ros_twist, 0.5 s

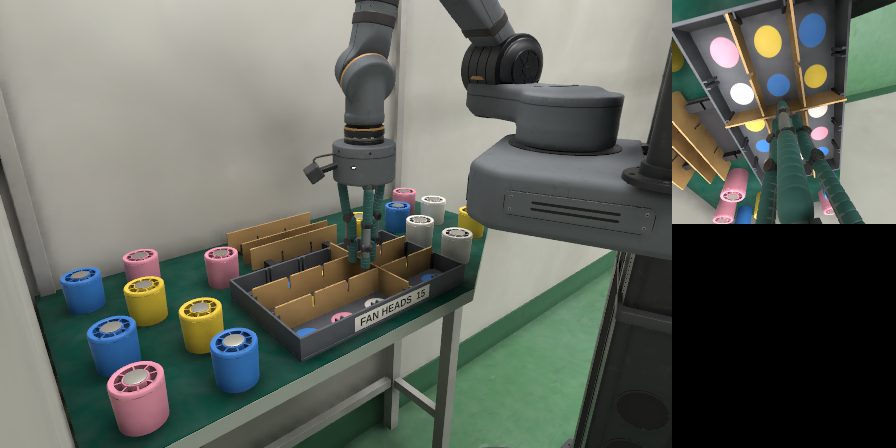R 331 122 58, 0 0 -100, -99 -15 0, 22. Base. Camera 10 747 389, 48 -80 -36, -86 -51 -1

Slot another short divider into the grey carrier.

twist: {linear: {x: 0.102, y: -0.019, z: 0.069}, angular: {x: -0.01, y: 0.01, z: -0.32}}
gripper: {position: 0.028}
cmd_vel: {linear: {x: 0.000, y: 0.000}, angular: {z: 0.000}}
